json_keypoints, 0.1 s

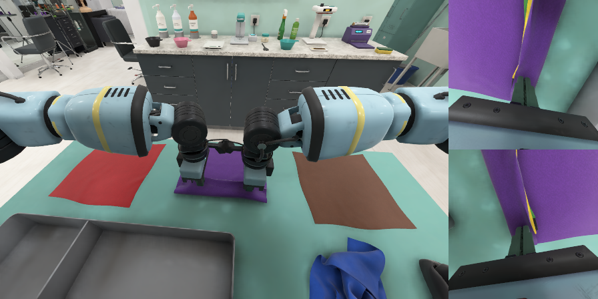R 459 -73 854, 1 0 -100, 99 -11 1, 2. L 476 70 855, 0 -1 -100, -99 11 0, 2. Base. Head 0 46. Camera 211 0 1261, 70 0 -72, 0 -100 0
{"right": {"points": [457.5, -73.3, 973.9, 447.5, -72.0, 853.8, 469.8, -74.5, 854.0]}, "left": {"points": [476.2, 71.2, 974.8, 465.0, 71.7, 854.8, 486.8, 69.3, 854.7]}, "base": [0.0, 0.0, 0.000], "head": [-0.001, 0.801]}

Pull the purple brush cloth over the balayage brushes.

{"right": {"points": [465.5, -74.3, 973.9, 453.6, -72.8, 853.8, 479.7, -75.7, 854.0]}, "left": {"points": [483.1, 70.2, 974.8, 470.0, 70.9, 854.8, 495.8, 68.0, 854.7]}, "base": [-0.2, 0.0, 0.000]}
